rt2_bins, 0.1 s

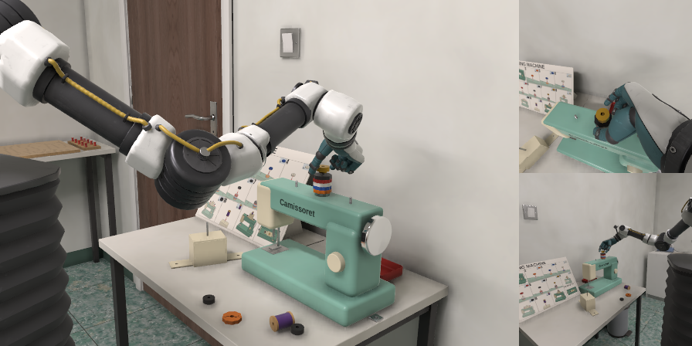R 579 -455 300, 24 59 -77, 93 -35 2, 33, tips 15 14 124, 15 80 126, 6 44 74, -10 40 66, -22 39 59. Base. Camera -429 -879 559, 84 49 -24, 51 -86 1

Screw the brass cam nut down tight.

0 128 128 131 121 130 132 169 128 128 128 128 128 128 128 128 128 128 128 128 128 128 128 128 128 128
